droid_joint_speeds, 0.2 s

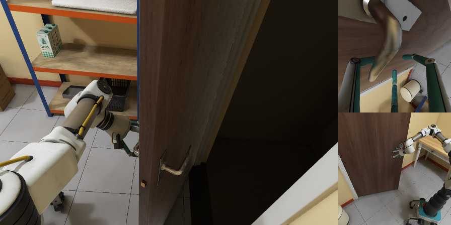R joints 109 56 -113 114 -136 73 118, 656 -302 945, 69 -27 -67, -39 63 -67, 55, tips 0 -36 200, 29 16 200, -28 16 200. Torso joints 325. Base. Camera 392 -700 1570, 44 57 -69, 84 -53 10

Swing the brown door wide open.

[0.06, 0.00, 0.03, 0.09, 0.07, 0.11, 0.04, 0.69, 0.000, 0.005, -0.001, 0.000, 0.000, 0.000, 0.000, 0.000, 0.000, 0.000, 0.000, 0.000, 0.00]
